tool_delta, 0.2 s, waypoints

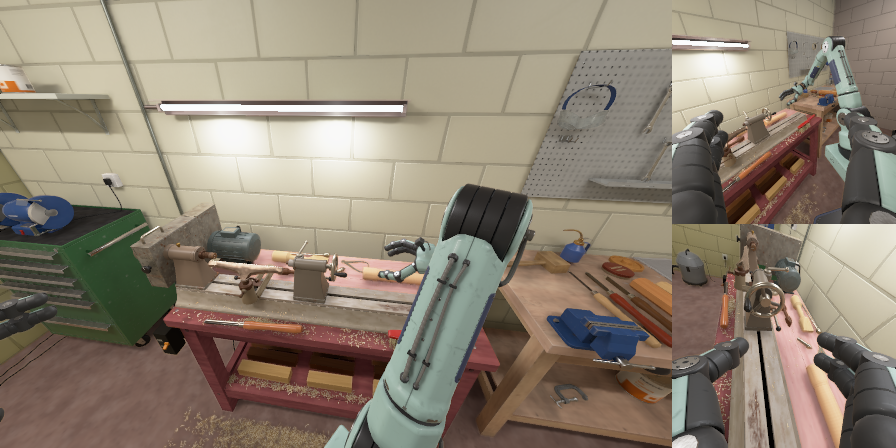R 186 506 637, -76 46 45, 39 -22 89, 89, tips 0 -59 177, 15 53 178, -15 53 178. L -439 300 178, 81 7 59, 59 2 -81, 152, tips 0 92 177, 15 -91 178, -15 -91 178. Camera 795, 0 48 87, 100 0 0

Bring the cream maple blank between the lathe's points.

R461534514500498499493t500501500i500496500m500496500 L500500500
